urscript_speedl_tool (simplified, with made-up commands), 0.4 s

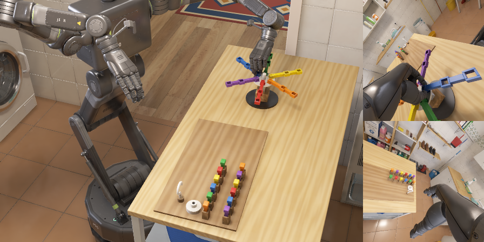R -201 974 1371, 0 100 0, 68 0 -73, 96, tips 15 -12 123, 21 106 124, 4 106 125, -13 107 122, -28 104 102. L 279 1221 1818, 5 100 -8, 62 3 79, 2, tips 7 -34 123, 17 -58 125, 7 -45 62, -10 -43 56, -22 -42 51. Base. Camera 1352, -2 63 78, 100 3 0

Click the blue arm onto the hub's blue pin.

right: speedl(in_tool([-0.001, -0.001, 0.000, 0.00, 0.00, 0.00]), a=5)
right: rq_move(0)
right: set_thumb([0.000, 0.000, 0.000])
right: set_index([0.000, 0.000, 0.000])
right: set_middle([0.000, 0.000, 0.000])
right: set_ring([0.000, 0.000, 0.000])
right: set_little([0.000, 0.000, 0.000])
left: speedl(in_tool([0.013, 0.009, 0.035, 0.10, -0.10, -0.03]), a=5)
left: rq_move(255)
left: set_thumb([0.000, 0.000, 0.000])
left: set_index([0.000, 0.000, 0.000])
left: set_middle([0.000, 0.000, 0.000])
left: set_ring([0.000, 0.000, 0.000])
left: set_little([0.000, 0.000, 0.000])
set_base([0.000, 0.000, 0.000])
